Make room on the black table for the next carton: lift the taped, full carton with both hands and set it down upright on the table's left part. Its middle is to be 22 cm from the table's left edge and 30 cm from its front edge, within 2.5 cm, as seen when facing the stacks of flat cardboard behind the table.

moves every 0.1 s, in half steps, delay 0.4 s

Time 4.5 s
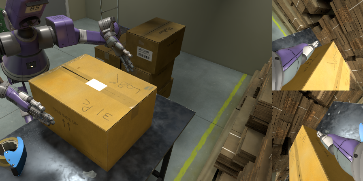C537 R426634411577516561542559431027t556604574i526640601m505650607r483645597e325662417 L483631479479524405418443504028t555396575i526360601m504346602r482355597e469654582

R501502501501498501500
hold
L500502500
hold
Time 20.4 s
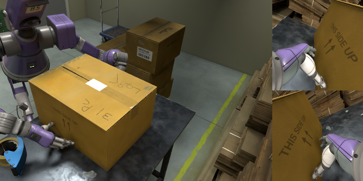C537 R433680408544553573571529436096t500490621i523624615m504604625r487588622e332673423 L483681477445553436417472548096t509513622i523380617m504396625r487411622e453683578

R511496512510510502500t506505502 L488490484502486514500t521491505
R509496510510508502500t506505502m505498501 L489492485502486514500t520492505
R510498508511506501500t515502504m506496501 L492492488501486516500t521493505
R510496508513504499500t531499508m507494502 L493494490499488514500t527496506
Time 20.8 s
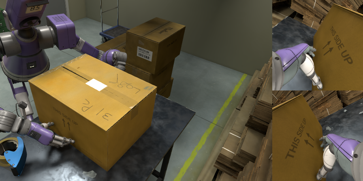C537 R434677409548548573569531435096t488493618i523624615m503604625r487588622e332674423 L482679476445548432416471546096t499510621i523380617m504396625r487411622e452685577

R511494509513504499500t537499508m507492502 L495494488499490511500t534499506
R511492512 L493496490500490508500t538501505
Lt538503505
Rt527493505m493503499 Lt538503504
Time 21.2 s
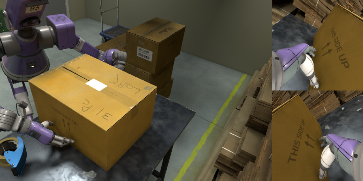C537 R434677409550545574565536434096t485496616i523624615m503605625r487588622e332673423 L481677475444545430417465544096t489505619i523380617m504396625r487411622e453684576

Rt537493503m490505497 Lt538504503
R510494517t538499505m490506497 L490496492t538504503
R499494511503510497500t538501504m498501499 L492496500498488504500t538502502
R490492504502516496500t538503503m503498501 L495494513496482501500t538498503
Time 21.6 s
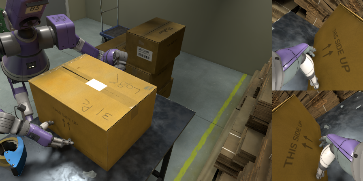C537 R434677408550542576565539435096t491494619i523624615m509601626r487588622e332673423 L482677475443542430418462543096t490506620i523380617m504396625r487411622e453684576

R479494495500520494500t536503502m505497502 L500496527494478500500t536494503
R471498486502522493500t526503502e458520514 L505498536493476498500t527491503
R467502479502522493500t511505502e455520516 L509500540494478497500t515490503
R464504476500520494500t505506502e455516513 L514502542494480497500t505493502
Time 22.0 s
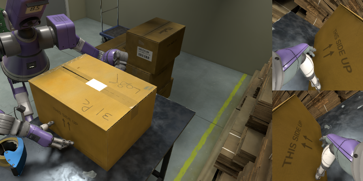C537 R433677407550542576567538436096t495492621i523624615m499607624r487588622e332674423 L482677476443542429418462543096t497511620i523379617m504396625r487411622e452685577

R469504477499516496500t502494499 L513502535496486498500t494506499
R478502482499510496500t495491499 L509502524497490497500t490510498
R489500491t493492498 L505500512t490509498
R496500496500502500500t493496499 L503502503500498500500
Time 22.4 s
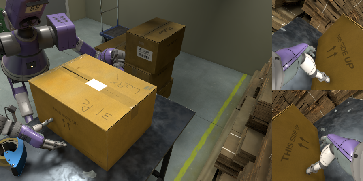C537 R428676404560539570561534429096t523495624i523624615m504604625r487588622e324677426 L484676483453539421413466535096t527504624i523379617m504396625r487411622e444688581

L500500500
hold
Lt528480502i504477479m500461486r496455486
Lt554450491i504478481m501455482r495446478
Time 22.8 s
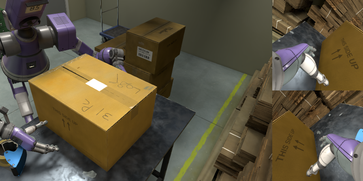C537 R423677400566537565557532424096t518489623i523624615m504604625r487588622e319678427 L486677488460538417410469529096t518511624i523379617m504396625r487411622e439690584

Lt555423472i503482483m501467483
Lt520414455i501494493m500487489
Lt487433460i501497496m500493493r500495495
Lt479463477i500498498
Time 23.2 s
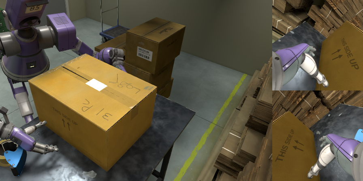C537 R423677400566538565556532424096t515488623i523624615m504604625r487588622e318678427 L486677488460538417410468529096t523508625i524373613m504385624r486398621e439690584

Lt486485490i500499499
Lt493495497
Lt496498500
Rt529520502i503519483m500540486r496545486
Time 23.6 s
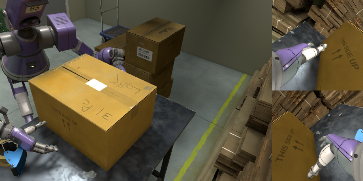C537 R423677400566538565556532424096t515488623i523624615m504604625r487588622e318678427 L486677488460538417410468529044t572412584i527357598m504349604r482357599e439690584

Rt555550492i503518483m500545481r495555478 Lt499500500
Rt556578472
Rt520587455i501505495
Rt487567461i501503497m501507494r500504495
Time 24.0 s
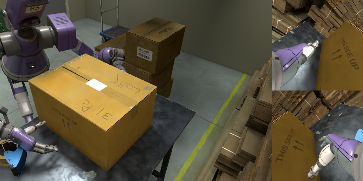C537 R423677400566538565556532424096t515488623i523624615m504604625r487588622e318678427 L486677488460538417410468529030t556396574i527356597m504346602r483355598e439690584

Rt479537478m501505495r500502497
hold
Rt492505498i500499500
Ri500499500
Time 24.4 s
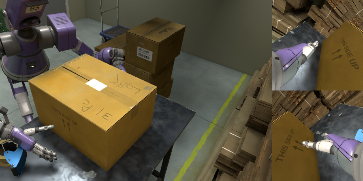C537 R423677400566538565556532424065t580565598i526643598m504648607r482643600e318678427 L486677488460538417410468529030t555396574i527356597m504346602r483355598e439690584

R500498500t497502499i500499500 L500496500
R500486500i500504495e492478497 L500484500e506470519
R500500500e500500500 L500502500e500500500
Rt501500500
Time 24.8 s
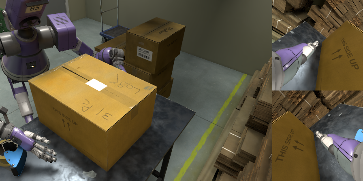C537 R423677400566538565556532424030t558602575i527641601m505653602r482645597e318678427 L486677488460538417410468529030t555396574i527356597m504346602r483355598e439690584

hold
hold
Rt499500500
R500496500t498501500 L500496500e502488509
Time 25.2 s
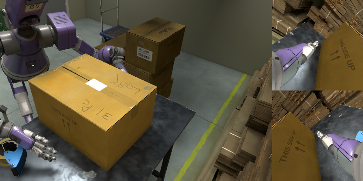C537 R423675400566538564556531424028t556604574i526640602m505653602r482645597e318676427 L486675488460538417410469529030t555396574i527356597m504346602r483355598e440687585

R500482500e492472494 L500482500e510462526
R500464500t500501500e486448491 L500464500e517434536
R500450500499500499500e486436491 L500450500499500499500e518422535
R500442500e489434491 L500442500e518420529
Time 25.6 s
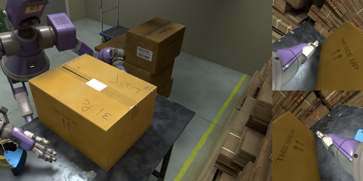C537 R423676400566538565556532424029t557603574i526640601m505653602r482645597e318678427 L486677488460538417410468529030t555396574i527356597m504346602r483355598e439690584

R500446500e492440494 L500448500e516428523
R500454500t499500500e494446497 L500454500e510438517
R500462500e497452500 L500462500e506444513
R500462500e497450500 L500462500e506442513
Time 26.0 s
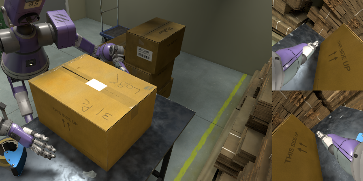C537 R423670400566538565557532424028t557604574i526640601m505653602r482645597e317670425 L486670488460538416410469529030t555396574i527356597m504346602r483355598e442679590

R500474500501500501500e497454503 L500472500501500501500e504442513
R500490500e497470503 Le502460511
hold
hold
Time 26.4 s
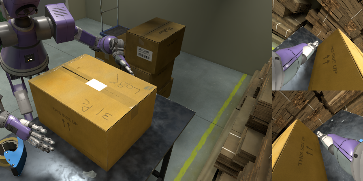C537 R423660400566538565557531424028t555604574i526640601m505653602r482645597e315658424 L486660488460537416410469529030t555396574i527356597m504346602r483355598e445665594

hold
hold
R508500506502504496500 L507494505497496500500
R521504514503510492500 L515490511492492500500
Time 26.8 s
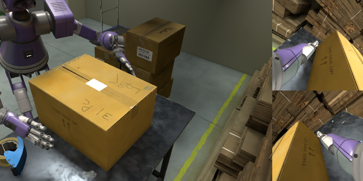C537 R423657400566538565557532424028t555604574i526640601m505653602r482645597e315652425 L486657488460538417410468529030t555396574i527356597m504346602r483355598e445657596

R537518526505518485500 L526482522483486502500
R551528532505524479500 L534478529479482503500
R555544537508526476500 L541474530476478503500
R554552535507526475500 L541474530474476502500
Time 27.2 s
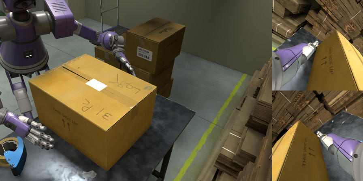C537 R424657400567537564556532424028t555604574i526640601m505653602r482645597e315652425 L487657488461537416410468528030t555396574i527356597m504346602r483355598e445657596

R547558531507526475500 L540474529474476502500
R541558527507526475500 L538474530476478503500
R530552521508528476500 L540474529476478503500
R519548518508526476500 L538474527476478503500
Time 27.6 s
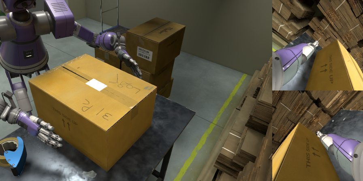C537 R433662406580525555548528417028t555604574i526640601m505653602r482645597e316661431 L493652493471525408407470522030t555396574i527356597m504346602r483355598e439662596

R509534510507520480500 L529480520480482502500
R503520503505514487500 L518486514487488501500
R500506500 L508494506
hold
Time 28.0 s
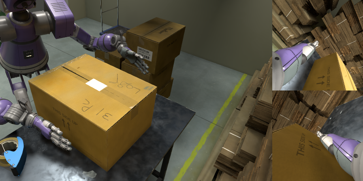C537 R442672411591507540537525410028t555604574i526640601m505653602r482645597e322675444 L502646499486508401405472512030t555396574i527356597m504346602r483355598e434668594

hold
hold
hold
L499496499497500503500
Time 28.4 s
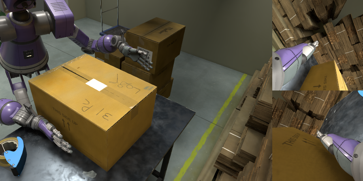C537 R443677412595497530530525408028t555604574i526640601m505653602r482645597e325681455 L507642502495498400404472506030t555396574i527356597m504346602r483355598e431671592

L497494497491500508500
L496490496484502515500e499502499
L496486496478502520500e499500501
L495482494473502527500e499500501
L492478494467502532500e497504497
L492474494460502539500e496506496
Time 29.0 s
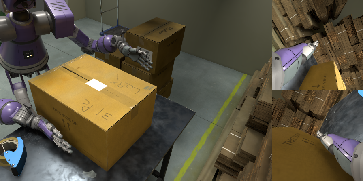C537 R443677412595497530530525408028t555604574i526641601m505653602r482645597e325681455 L507642501495495400405470506030t555396574i527356597m504346602r483355598e431671591

L493472495455504546500e494506497
Ri500499500 L496470498451506550500e496504496
Ri501503496 L497470500446508557500e495506494
L499472501442510564500e493506495
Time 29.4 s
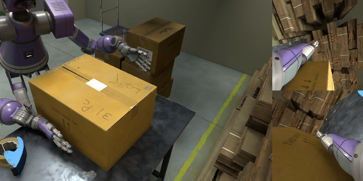C537 R443677412595497530530525408028t555604574i526641601m505653602r482645597e325681455 L506637500496476403412455515030t555396574i527356597m504346602r483355598e431671591

L500474503439512569500e493506495
L504476507434516576500e492508494
Ri500503496 L505480509431518582500e493508493
Ri500499500 L508488509428522584500e492508494
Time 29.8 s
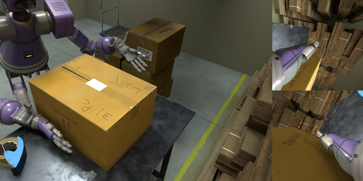C537 R443677412595497530530525408027t555604574i526639603m505653602r482645597e325681455 L505630500507445417433436537030t555396574i527356597m504346602r483355598e430672590

Ri500503496 L508494509428526587500e490508492
L510500508423528591500
L508504506422532593500
L508510503419534595500
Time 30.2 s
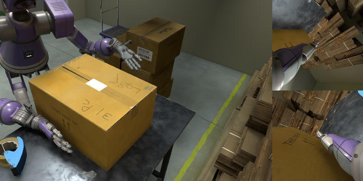C537 R443677412595497530530525408028t555604574i527641601m505653602r482645597e325681455 L507624503536424446474436573030t555396574i527356597m504346602r483355598e429674589

L506516500419536595500
Ri500499500 L503520494418538597500
Ri500503496 L502522493418540597500
L499522490416540595500
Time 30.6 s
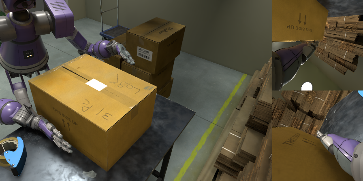C537 R443677412595497530530525408028t555604574i526641601m505653602r482645597e325681455 L510625505574439474520482596030t555396574i527356597m504346602r483355598e427676588

L495524488416540592500e489512488
L492524485413538592500e491510490
Ri500499500 L491522487415536588500e490508492
Ri501503496 L491520487417534587500e489508491
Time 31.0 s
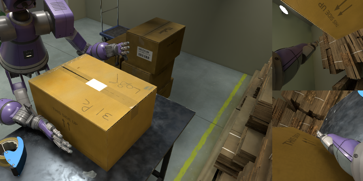C537 R443677412595497530530525408028t555604574i526639602m505653602r482645597e325681455 L512630505595484473531555578030t555396574i527356597m504346602r483355598e425677586

L491520487421532583500e492508491
L494518487423530578500e492506491
Ri500503496 L492518488426526576500e492506491
L493518490430522572500e492506491
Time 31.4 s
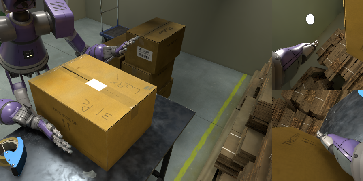C537 R443677412595497530530525408028t555604574i526640601m505653602r482645597e325681455 L510636501582520446493597525030t555396574i527356597m504346602r483355598e423679584

Ri500499500 L493518490434520568500e493506493
Ri500503496 L495520491439518564500e495504494
L495520491445514558500e493504495
L496520493448512556500e495504494
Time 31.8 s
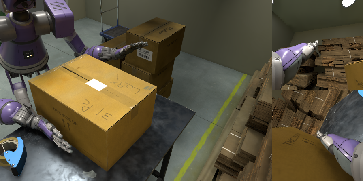C537 R443677412595497530530525408028t555604574i527641600m505653602r482645597e325681455 L507640498554521419441578481030t555396574i527356597m504346602r483355598e421680582

L496516493455510549500e496502496
L496516496461508543500e497502497
Ri500499500 L496514496467506538500e497502497
Ri501503496 L496514496474504531500e497502497
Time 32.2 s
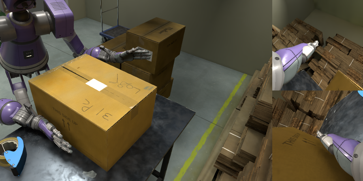C537 R443677412595497530530525408028t555604574i526640601m505653602r482645597e325681455 L505644495537503407411531466030t555396574i527356597m504346602r483355598e420681581

L497510497480502523500e499500499
L499508499487502515500
Ri500503496 L499504499492502510500
Ri500499500
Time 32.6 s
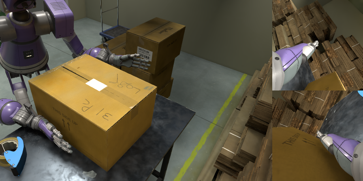C537 R443677412595497530530525408028t555604574i526640601m505653602r482645597e325681455 L504646494533487407406491468030t555396574i527356597m504346602r483355598e419682580

Ri500503496
hold
hold
L495508491501502499500
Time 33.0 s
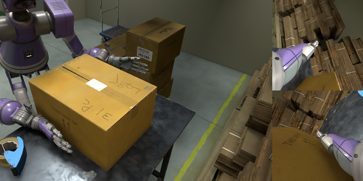C537 R443677412595497530530525408028t555604574i527641600m505653602r482645597e325681455 L504648494533481408407476471030t555396574i527356597m504346602r483355598e418682580

Ri500499500 L488518481503506500500
R501500501i500503496 L479534468506510500500
R501500501499500501500 L471544459508512500500
L465550453508514500500
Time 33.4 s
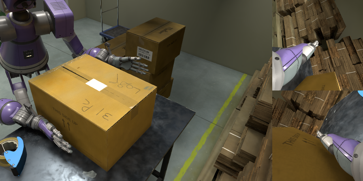C537 R443677412595497530530525408028t555604574i526641600m505653602r482645597e325681455 L504648493533481408407475472030t555396574i527356597m504346602r483355598e419682580

R501500501i501503496 L464552452510516502500
R501502501499498501500 L464552452510516502500e504498502
R500502503i500499500 L464552452510516502500
R500500500i500503496 L464550452508516500500
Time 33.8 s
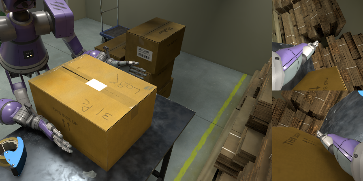C537 R444677412595498530530525408028t555604574i526640601m505653602r482645597e325681455 L500654488528484405406476476030t555396574i527356597m504346602r483355598e417683579

R501500501 L463550453508518500500
R501500501499500501500 L463548453510518502500
L463544453510518502500
R501500501 L469532463508516500500
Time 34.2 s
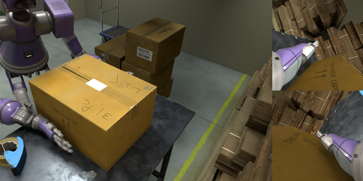C537 R444677412595499531530524408028t555604574i526640601m505653602r482645597e325681454 L492665478518491402404477485030t555396574i527356597m504346602r483355598e417683578

R503500503500498500500i500499500 L480520478506512500500
R505500509500496500500i500503496 L484508482503508500500
R508500515500494500500 L483502481501506501500
R509502516500498500500 L485500481
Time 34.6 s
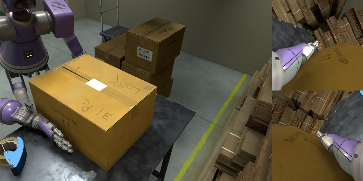C537 R444677413595500531530524408028t555604574i526641600m505653602r482645597e325681455 L484675467505497400403477495030t555396574i527356597m504346602r483355598e419684576

R509500516500502500500i501503496 L488498484500498500500
R512500519500506500500i500499500 L489498485500494500500e484512479
R512500519501508501500i501503496 L488496484500492503500e476516473
R512498522501510501500 L487496482500490503500e466520466
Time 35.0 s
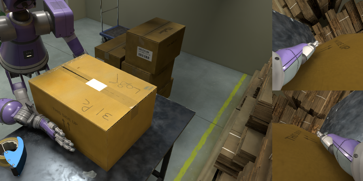C537 R445677414594500533532524408028t555604574i526640601m505653602r482645597e325681454 L479677463499499400403476501030t555396574i527356597m504346602r483355598e421683576

R513496523501512501500 L485494481501486501500e457526458
R513494523500514500500i500503496
Ri500499500 L488492481
Ri500503496
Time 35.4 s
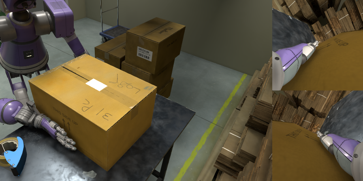C537 R446677416594500534533524409028t555604574i526639602m505653602r482645597e325681453 L478678462497500400403476503030t555396574i527356597m504346602r483355598e422683576

L490492483
hold
R516490526507514499500 L488490484501480501500
R517488528i500499500 L485488484
